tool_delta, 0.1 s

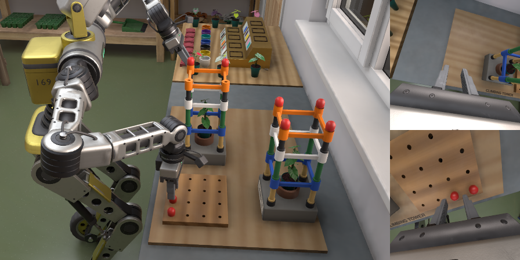R -43 779 846, 0 100 0, -17 0 -99, 36. L -8 617 1376, 53 85 -2, -4 0 -100, 30. Base. Camera 854, 1 56 83, 100 -3 0

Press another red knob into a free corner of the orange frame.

R500500525 L500500500 B500500500
